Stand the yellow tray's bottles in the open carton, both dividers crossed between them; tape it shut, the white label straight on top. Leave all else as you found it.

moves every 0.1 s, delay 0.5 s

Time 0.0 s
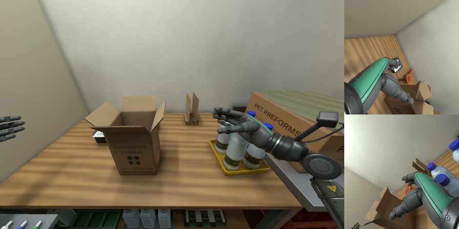C529 R539550326402495520520497598096t515488623i521606624m504606625r487607622l472604602e594603224 L396538310577507564560457432096t515512623i521394624m504394625r487393622l472396602e402597228 E509522

hold
R500497500e503496499 L500497500
R500491499e510487498 L500492499e500494501
R500484499501500500500e514477496 L500485498e501487501
R500479498e514470496 L500479498501500500500e501481501
R500474499e513467497 L500475499e499477501
R500474499e511468499 L500474499e498476501
R500477500e508470498 L500477500e499477501
R500480501e505472497 L500480501e500479500
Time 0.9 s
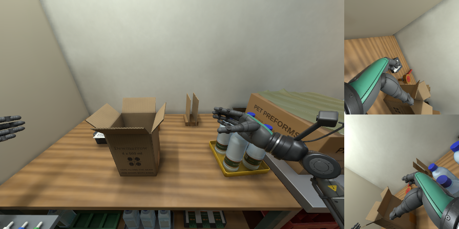C529 R539549327402495520520497598096t515488623i521606624m504606625r487607622l472604602e596603225 L396538310577507564560457432096t515512623i521394624m504394625r487393622l472396602e402598229 E509522

R500480501e504473497 L500480501e501479499
R500479500e504473497 L500479500e501478499
R500478500e505472498 L500478500e500478500
R501480500e504474497 L500480500e501479500
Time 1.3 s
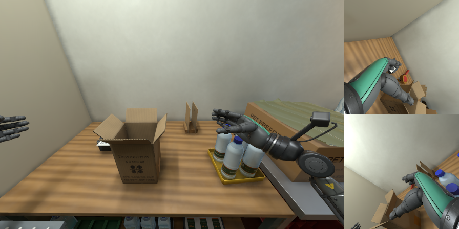C526 R539549330402494520520496598096t515488623i521606624m504606625r487607622l472604602e603600229 L397538314577506564560458432096t515512623i521394624m504394625r487393622l472396602e402599234 E509522

R501480500e503474498 L500480500e500479500
R500481500e503475498 L500481500e501479500
R500480501e504474498 L500480501e500479500
R500481501e504474498 L500481501499500500500e501479501
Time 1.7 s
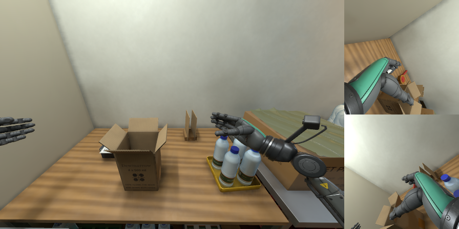C525 R540550334402494520520496598096t515488623i521606624m504606625r487607622l472604602e605599231 L397539318577506564560458432096t515512623i521394624m504394625r487393622l472396602e403600237 E509522

R500482500e504473497 L500481500e502479501
R500485500499500500500e503474496 L500484500e505482499
R500491500e503480496 L500490501e506488499
Re503489498
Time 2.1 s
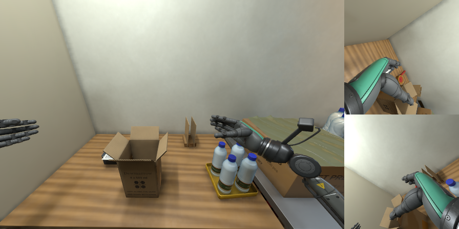C523 R540551337402495520520497598096t515488623i521606624m504606625r487607622l472604602e607597233 L398540321577506564560458432096t515512623i521394624m504394625r487393622l472396602e403601240 E509522

hold
L500500500
R500498501
hold
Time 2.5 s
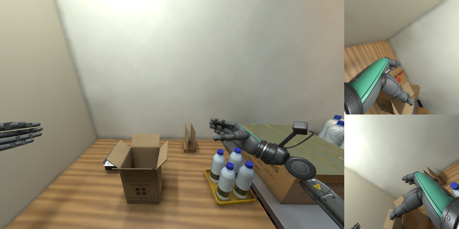C522 R541554339402495520520497598096t515488623i521606624m504606625r487607622l472604602e609596234 L398542323577507564560457432096t515512623i521394624m504394625r487393622l472396602e405602242 E509522

E503504
E516524
E535553
E552579
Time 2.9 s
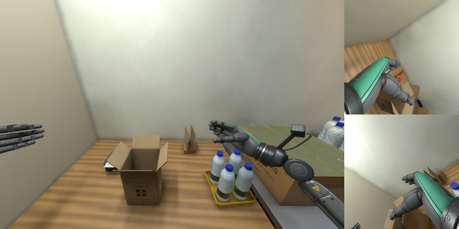C522 R541555340402495520520497598096t515488623i521606624m504606625r487607622l472604602e610594234 L398544323577507564560457432096t515512623i521394624m504394625r487393622l472396602e406602242 E509522

E558587
E548572
hold
hold
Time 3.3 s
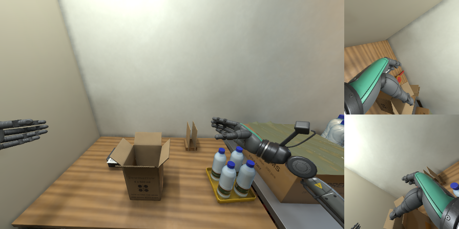C523 R543554339403495522522497598096t515488623i521606624m504606625r487607622l472604602e610594232 L399543325578507562559457431096t515512623i521394624m504394625r487393622l472396602e406601244 E510523

hold
hold
hold
hold
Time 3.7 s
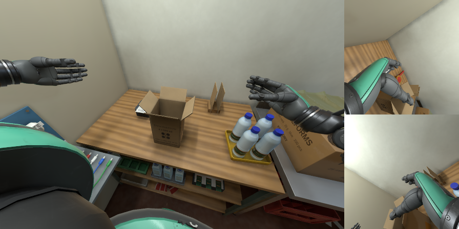C544 R568546329410495544544497590096t515488623i521606624m504606625r487607622l472604602e609585209 L426535349590507542541457419096t515512623i521394624m504394625r487393622l472396602e413593269 E524543

hold
E507498
E529492
E559483
E585476
E594473
E580477
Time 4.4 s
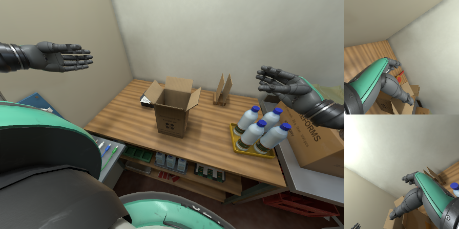C546 R571545328412495547547497588096t515488623i521606624m504606625r487607622l472604602e608584207 L429534352592507540539457418096t515512623i521394624m504394625r487393622l472396602e414592272 E525546

hold
hold
hold
hold
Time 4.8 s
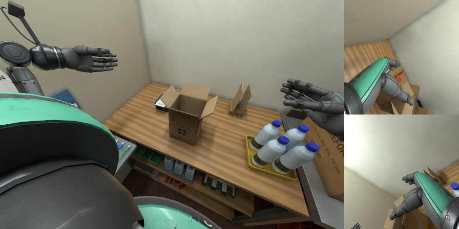C543 R589546313422495563563497578096t515488623i521606624m504606625r487607622l472604602e602586187 L454535363597507522522457413096t515512623i521394624m504394625r487393622l472396602e424593288 E536543

hold
hold
hold
E497500
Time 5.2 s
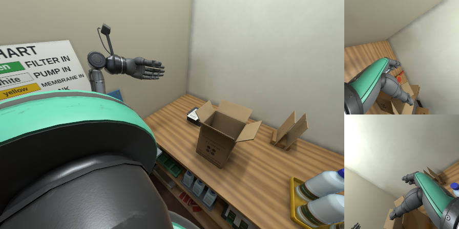C538 R608548287442495581581497558096t515488623i521606624m504606625r487607622l472604602e588588162 L492537371600507495498457410096t515512623i521394624m504394625r487393622l472396602e443595306 E552538

E481502
E452505
E418509
E386513
E364515
E353516
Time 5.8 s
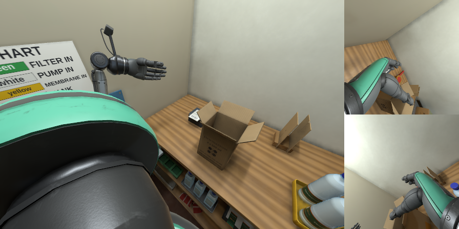C538 R608548286442495581581497558096t515488623i521606624m504606625r487607622l472604602e588588162 L492537371600507495498457410096t515512623i521394624m504394625r487393622l472396602e443595306 E552538

E354516
E368514
E393512
E427508
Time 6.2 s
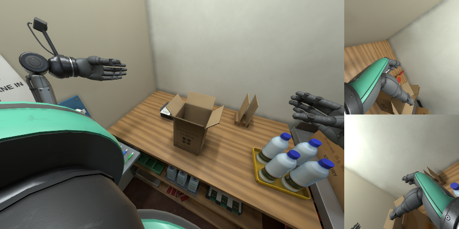C540 R582547319418495557557497582096t515488623i521606624m504606625r487607622l472604602e605587194 L444536359596507529529457414096t515512623i521394624m504394625r487393622l472396602e420594281 E532540

hold
hold
hold
hold
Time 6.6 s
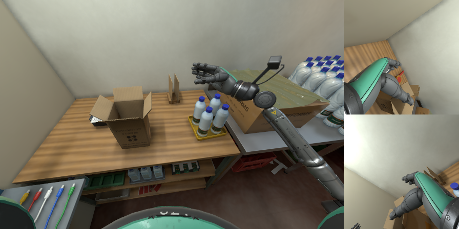C544 R517546347400495500500497600096t515488623i521606624m504606625r487607622l472604602e606585258 L380534303562507578572457446096t515512623i521394624m504394625r487393622l472396602e404593225 E497544

hold
hold
hold
hold
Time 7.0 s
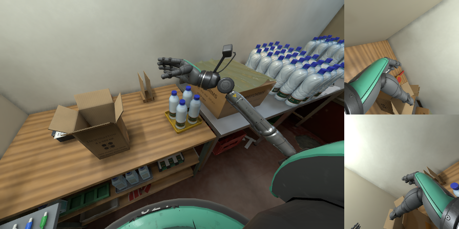C546 R494545348402495481482497598096t515488623i521606624m504606625r487607622l472604602e599585277 L368534278547507588581457460096t515512623i521394624m504394625r487393622l472396602e407592206 E487545

R502499500499500501500
R503498499496499503500
R505497499494499505500e504499497
R507496499491499507500e506498496
R509495499488498509500e506498495
R511493499486497511500e506498494
R514492499484497513500e507498492
R517492500481497515500e509498491
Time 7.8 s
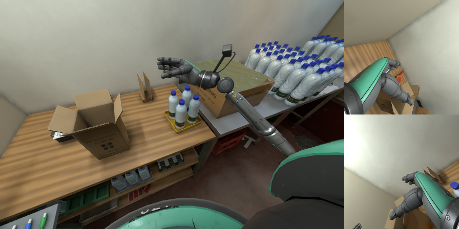C546 R495545348402492481481499598096t515488623i521606624m504606625r487607622l472604602e599585276 L368534278546507588581457461096t515512623i521394624m504394625r487393622l472396602e407592206 E486545

R519491501478497517500e509497490
R521490503476496519500e510496490
R523490504474496520500e510495489
R525492507472496522500e511495488
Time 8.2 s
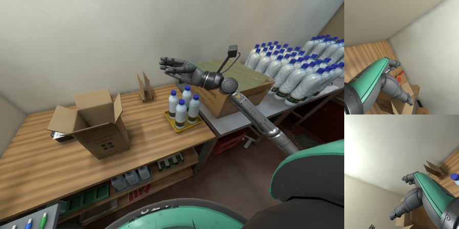C546 R498542348405477481477513597096t515488623i521606624m504606625r487607622l472604602e601584274 L368534278546507588581457461096t515512623i521394624m504394625r487393622l472396602e407592206 E486545

R527492508470496523500e511494488
R528494509469495524500e511493488
R529496511467495526500e512492488
R530499512466495527500e512491488
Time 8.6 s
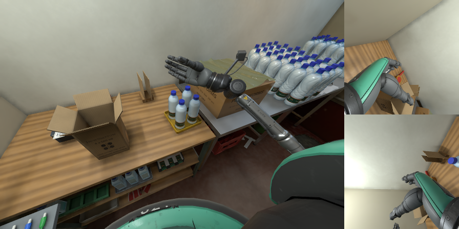C546 R506537348414450488467536587096t515488623i521606624m504606625r487607622l472604602e606582270 L368534278546507588581457461096t515512623i521394624m504394625r487393622l472396602e407592206 E486545

R529503513465495527500e512490488
R528506513464495528500e512488489
R526509513463495529500e511487489
R523514512462495529500e511487490
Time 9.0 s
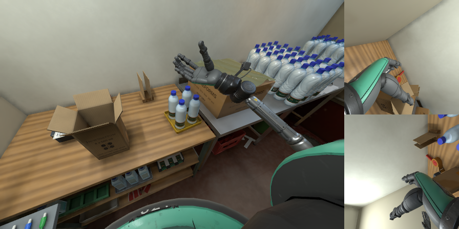C546 R519533353435425512447556564096t515488623i521606624m504606625r487607622l472604602e611579265 L368534278546507588581457461096t515512623i521394624m504394625r487393622l472396602e407592206 E486545

R520517510461495529500
R517520508461495530500
R513521505461495530500
R508523502461495529500
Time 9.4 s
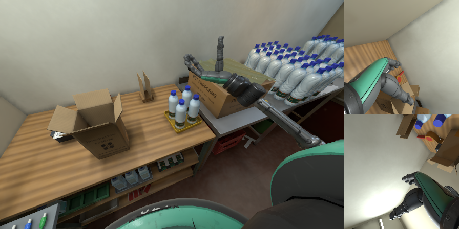C546 R532534360464421550421554529096t515488623i521606624m504606625r487607622l472604602e616574260 L368534278546507588581457461096t515512623i521394624m504394625r487393622l472396602e407592206 E486545

R505524499461496527500
R504522497463497526500
R503519496465498525500e506486497
R503515495468499524500e504490497
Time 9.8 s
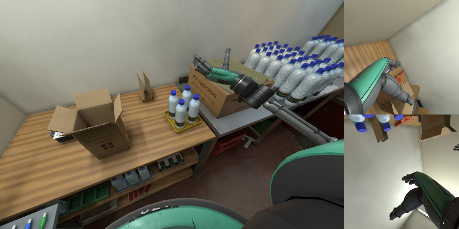C546 R542542366487451586403524499096t515488623i521606624m504606625r487607622l472604602e621568256 L368534278546507588581457461096t515512623i521394624m504394625r487393622l472396602e407592206 E486545

R503513494468499524500e504490497
R503509494471500522500e504490497
R502504493474500519500e503491498
R500501492477499518500e503490498
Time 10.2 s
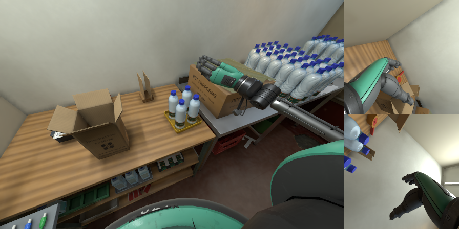C546 R545554366491502600402480492096t515488623i521606624m504606625r487607622l472604602e625561255 L368534278546507588581457461096t515512623i521394624m504394625r487393622l472396602e407592206 E486545

R498500492478499517500e503492498
R497499492480499516500e502493499
R496498491482498515500e502493499
R495496491483498514500e502493500
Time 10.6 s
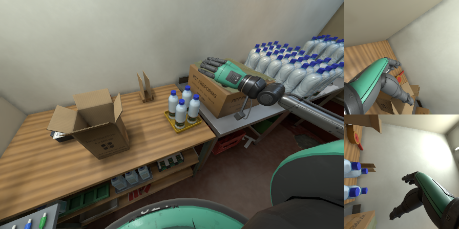C546 R546561364483541590414449507096t515488623i521606624m504606625r487607622l472604602e626556253 L368534278546507588581457461096t515512623i521394624m504394625r487393622l472396602e407592206 E486545

R495496492485498512500e501494501
R495495493487498511500e501494501
R496495493489498509500e501495500
R496496494491499507500e501496500
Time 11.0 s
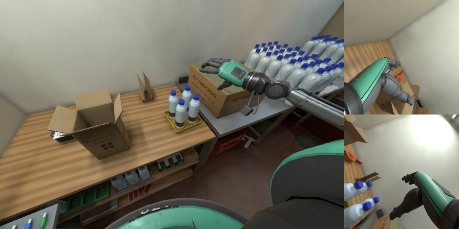C546 R545562359469562572429435525096t515488623i521606624m504606625r487607622l472604602e628553253 L368534278546507588581457461096t515512623i521394624m504394625r487393622l472396602e407592206 E486545

R497496496493499506500e500498501
R498497497495499505500e500499500
R499498498497499503500
hold
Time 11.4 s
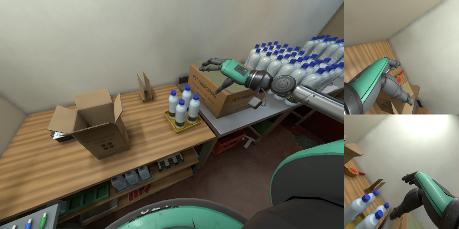C546 R542561355455569556440430539096t515488623i521606624m504606625r487607622l472604602e628550253 L368534278546507588581457461096t515512623i521394624m504394625r487393622l472396602e407592206 E486545

hold
hold
B500502502
B500510510
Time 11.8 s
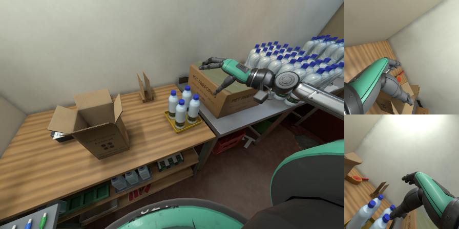C546 R540560353447571547446429546096t515488623i521606624m504606625r487607622l472604602e628549253 L368534278546507588581457461096t515512623i521394624m504394625r487393622l472396602e407592206 E486545

B500523521
B499534531
B499540536
B499539536
B499533530
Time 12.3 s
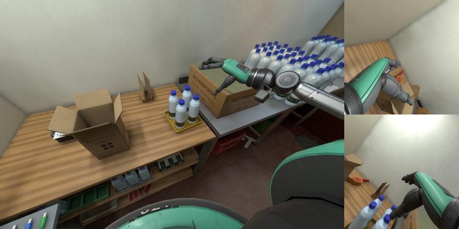C546 R540560353446571546447429546096t515488623i521606624m504606625r487607622l472604602e628549253 L368534278546507588581457461096t515512623i521394624m504394625r487393622l472396602e407592206 E486545

B499521520
hold
hold
hold
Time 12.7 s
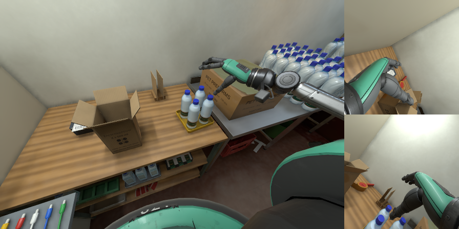C546 R540560353446571546447429546096t515488623i521606624m504606625r487607622l472604602e628549252 L368534278546507588581457461096t515512623i521394624m504394625r487393622l472396602e406592206 E486545

hold
hold
hold
hold
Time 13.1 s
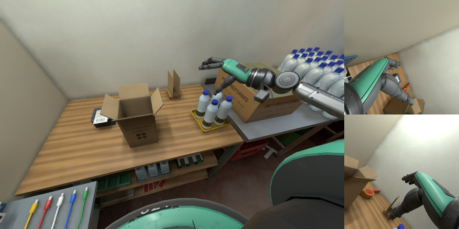C545 R541559353447571546446430546096t515488623i521606624m504606625r487607622l472604602e631549253 L368535278546506588581457460096t515512623i521394624m504394625r487393622l472396602e409592207 E486545

hold
hold
hold
hold
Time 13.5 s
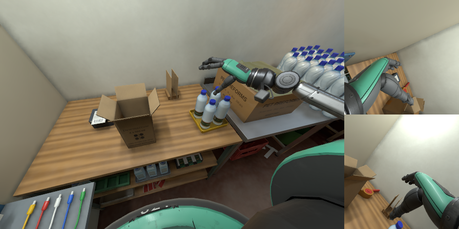C546 R540560353446571546447429546096t515488623i521606624m504606625r487607622l472604602e628549253 L368534278546507588581457461096t515512623i521394624m504394625r487393622l472396602e406592206 E486545

E512496
E537488
E565479
E581474
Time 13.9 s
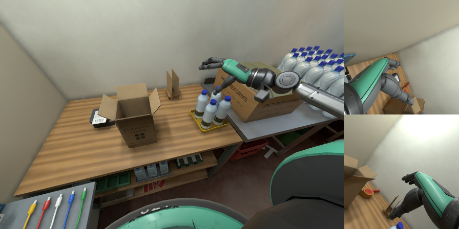C546 R540560353446571546447429546096t515488623i521606624m504606625r487607622l472604602e628549253 L368534278546507588581457461096t515512623i521394624m504394625r487393622l472396602e407592206 E486545

E575476
E550484
hold
hold
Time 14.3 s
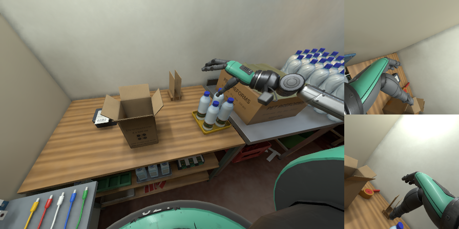C545 R546560351449571549449429549096t515488623i521606624m504606625r487607622l472604602e630549247 L371534284550507586579457457096t515512623i521394624m504394625r487393622l472396602e406593210 E489544

hold
hold
hold
hold
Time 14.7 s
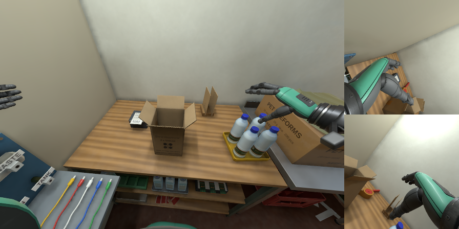C539 R581562332465571562466429562096t515488623i521606624m504606625r487607622l472604602e629551207 L394536320574507567563457435096t515512623i521394624m504394625r487393622l472396602e405595240 E507539

hold
Rr500498500
Ri501500500m501500500r500475500l501490505
Ri502500500m502500500r501445484l504460505
Rr502441459l507438484
Ri502500500r502461446l506448457
Rr502487462l503475456
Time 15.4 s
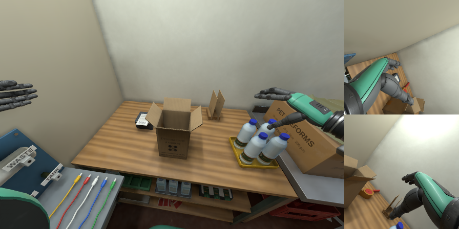C538 R584562329468571563468429563096t515488623i521606624m504606625r487607622l472604602e629552203 L397536324576507565561457433096t515512623i521394624m504394625r487393622l472396602e406595243 E508538

Rl500497472
Rr500500495l500500493
R503499501501500501500t500503501i500494501m500497500r500500498l500501496
R514498507507501504500t500509501i500488501m500491500
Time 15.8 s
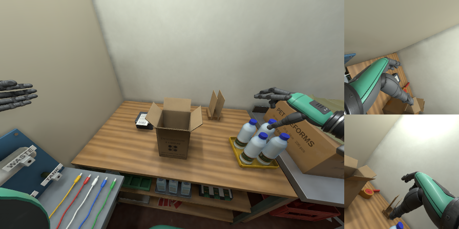C538 R584562329468571563468429563096t515488623i523605624m506606625r489545594l477551599e629552203 L397536324576507565561457433096t515512623i521394624m504394625r487393622l472396602e405595243 E508538

R526497513513502507500t500511501i500486501m500488500
R531499517514501507500t500512500i500488500m500488500l501500499
R531503519511498505500t500511500i500489500m500488500
R528509521504494500500t500512500i500489500m500488500
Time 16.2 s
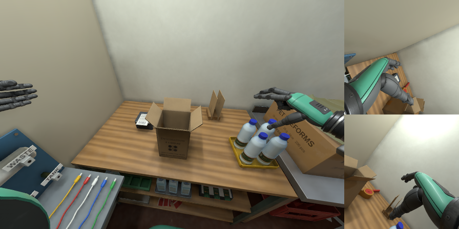C538 R584562329467571563468429563096t515488623i524605624m506606625r490540567l478538562e629552203 L397536324576507565561457433096t515512623i521394624m504394625r487393622l472396602e405595243 E508538

R524513521497492495500t500514500i500490500m500488500
R519515517492491491500t500505500i500495500m501494500
R514515512489491489500t500504500i500497500m501495500
R511515510487491489500t500498500m501500500
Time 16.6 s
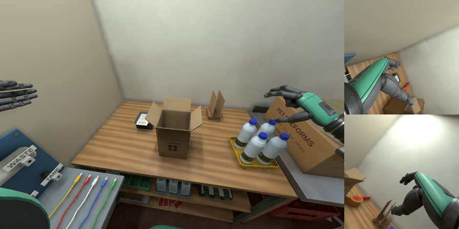C538 R594561335463557574475418551075t515501624i524589626m506593625r490540566l479539560e624566206 L397536324576507565561457433096t515512623i521394624m504394625r487393622l472396602e405595243 E508538

R509515509487492489500t500508499i500495499m500496499r500500499l500500499
R508515509487492489500t500502500i500499500m500498500r499500500l500499500
R508516509487491489500t500506500i500498500m499496500r500500499l500499500
R508516510487491490500t500499500i500502500m500500501r500500501l500500501
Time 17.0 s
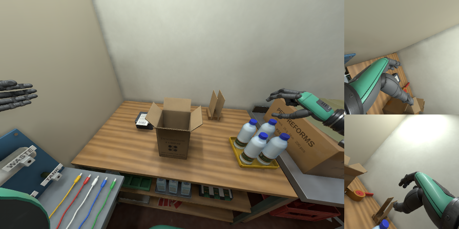C539 R603568343459563565463423551051t515513624i524578626m506581625r490540566l479539559e624570218 L397536324576507565561457433096t515512623i521394624m504394625r487393622l472396602e405595243 E508538

R508516511487491490500
R509516512487491490500i500502500m500501500
R509515511489491491500
R505508506493495494500
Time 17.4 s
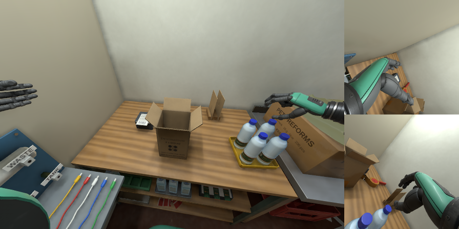C538 R607575346463580547444441558045t515517624i524575625m507578625r490540566l479539559e628562229 L397536324576507565561457433096t515512623i521394624m504394625r487393622l472396602e405595243 E508538

R501502502
R500499499500500499500
hold
R498502501
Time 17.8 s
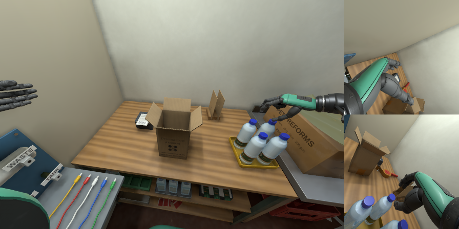C538 R611583350470592526429461559046t515516624i524577625m506577626r490540567l479539560e624561245 L397536324576507565561457433096t515512623i521394624m504394625r487393622l472396602e405595243 E508538

R492515508
R486527514
R487532513
R490529509
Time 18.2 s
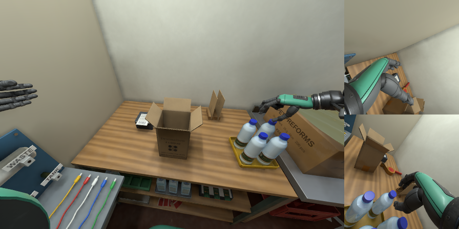C538 R612584351473594521426466558046t515516624i524577625m506577625r490540567l479539560e622560251 L397536324576507565561457433096t515512623i521394624m504394625r487393622l472396602e405595243 E508538

R493523506
R495516504e497503503
R497509502
hold
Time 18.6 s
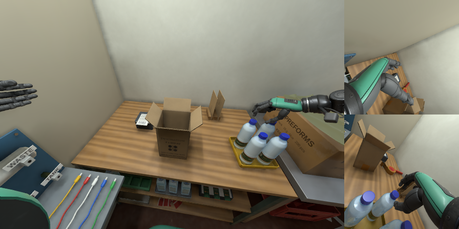C538 R608592354473594521426466558046t515516624i524577625m506577625r490540567l479539560e620562253 L397536324576507565561457433096t515512623i521394624m504394625r487393622l472396602e405595243 E508538

hold
hold
Rt500503500i500497500m500496500
Rt500509500i500491500m500491500
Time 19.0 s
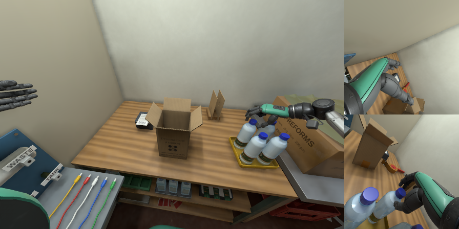C538 R606601357473594521426466558046t515516624i524577625m506577625r490540567l479539560e617566255 L397536324576507565561457433096t515512623i521394624m504394625r487393622l472396602e405595243 E508538

Rt500512500i500488500m500488500
Rt500511500i500488500m500488500
Rt500497500i500488500m500488500
Rt500506498i499498499m500498498r500500499l500500499
Rt501509498r500500497l500500498
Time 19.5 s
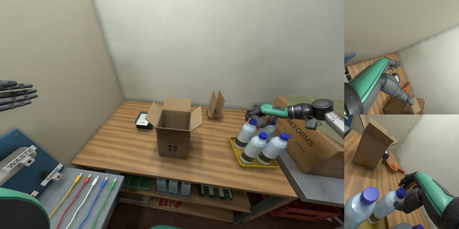C538 R606601357473594521426466558043t515517624i524576625m506575625r490540567l479539560e617566255 L397536324576507565561457433096t515512623i521394624m504394625r487393622l472396602e405595243 E508538

Rt501517497i499497498m500497497l501500497
Rm500493499r500500497
Rt501514497i499492498m500492498r500501498l501501498
Rt501514497i499492498m499491497r500501498l500501498
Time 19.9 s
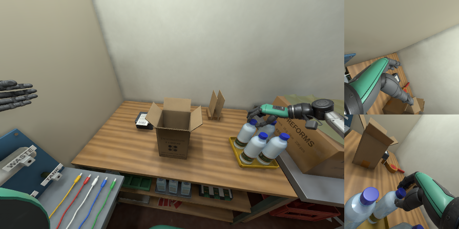C538 R606601357473594521426466558027t515521625i524563626m506564627r490540567l479539560e617566255 L397536324576507565561457433096t515512623i521394624m504394625r487393622l472396602e406595243 E508538

R500500500t501516497i499491498r500501498
hold
R500494500500500500500t502518496i498491498m500490497r500501498l500500499
R500484500499500499500t502519494i498490497m500490496l500500499
R499469501498500498500t502521494m500490496l500500499
